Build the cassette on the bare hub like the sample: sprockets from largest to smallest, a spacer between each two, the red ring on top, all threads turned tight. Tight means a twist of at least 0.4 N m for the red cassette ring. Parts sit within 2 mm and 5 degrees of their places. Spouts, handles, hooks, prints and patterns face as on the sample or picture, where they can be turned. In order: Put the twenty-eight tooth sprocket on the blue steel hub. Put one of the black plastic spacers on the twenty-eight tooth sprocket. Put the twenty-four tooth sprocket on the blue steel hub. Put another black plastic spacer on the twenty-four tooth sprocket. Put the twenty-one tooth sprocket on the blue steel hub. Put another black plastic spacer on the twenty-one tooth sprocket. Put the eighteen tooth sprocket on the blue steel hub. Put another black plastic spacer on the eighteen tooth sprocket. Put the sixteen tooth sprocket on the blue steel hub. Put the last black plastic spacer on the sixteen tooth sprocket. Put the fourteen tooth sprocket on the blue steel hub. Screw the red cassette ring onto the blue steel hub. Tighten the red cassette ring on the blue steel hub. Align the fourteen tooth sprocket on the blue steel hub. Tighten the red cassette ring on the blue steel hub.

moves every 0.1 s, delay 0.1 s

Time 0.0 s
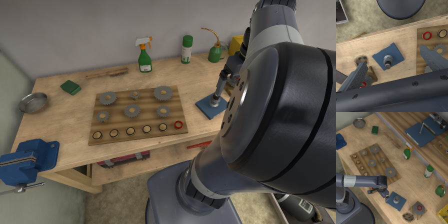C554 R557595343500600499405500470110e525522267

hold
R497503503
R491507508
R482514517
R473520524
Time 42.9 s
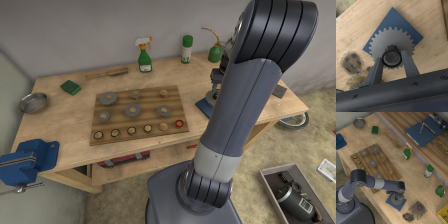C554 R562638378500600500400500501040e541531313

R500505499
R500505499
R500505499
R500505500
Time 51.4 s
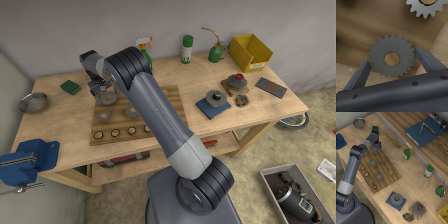C555 R419656382500600500429500430095e474563326

hold
R501497499
hold
R501498499
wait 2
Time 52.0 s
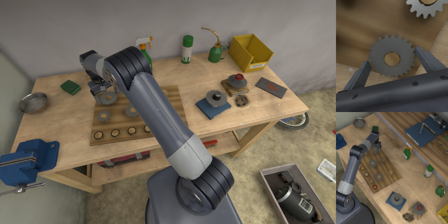C555 R419656381500600500429500430095e474563326

hold
R501497500499500501500
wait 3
R501497499499499501500
hold
R501497499499500502500
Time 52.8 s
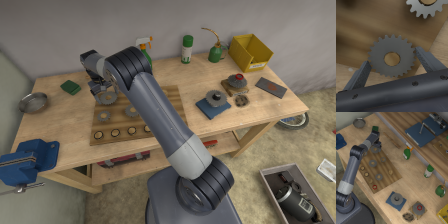C555 R419656382499600499429498430095e474563327

hold
hold
hold
R501497499499500502500
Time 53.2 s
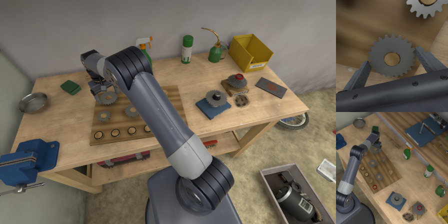C555 R419656382498600498429498430095e474563327

hold
hold
R501497499498500502500
hold
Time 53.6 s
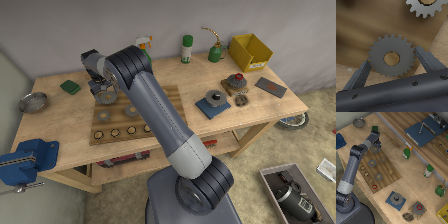C555 R419656381498600498429497430095e475563327

hold
hold
R501496499498500502500
hold
hold
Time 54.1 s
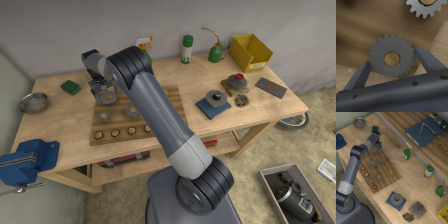C555 R419656382497600497429496430095e475563327

R501497499498500502500
hold
hold
R501497499498500502500
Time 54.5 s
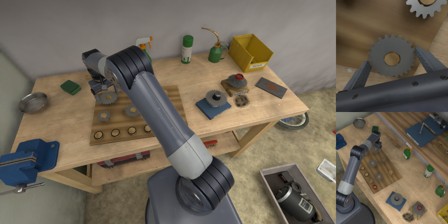C555 R419656382497600496429495430095e475563327

hold
R500497499498500503500
hold
hold
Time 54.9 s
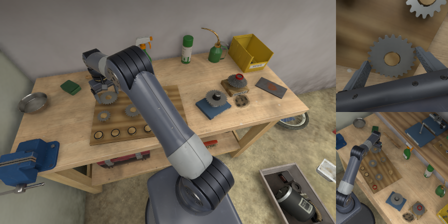C555 R419656382496600496429494430095e475563328

hold
hold
R501496499498500503500
hold
hold
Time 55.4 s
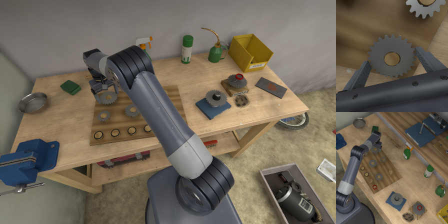C555 R419656382495600495429493430095e475563328

hold
R501497499498500503500
hold
R501496499
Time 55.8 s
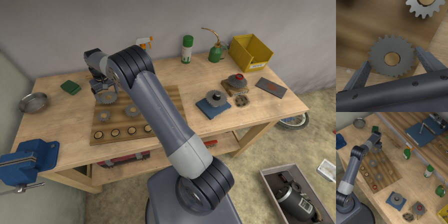C555 R419656382494600494429492430095e476563328

R500495499
hold
hold
hold
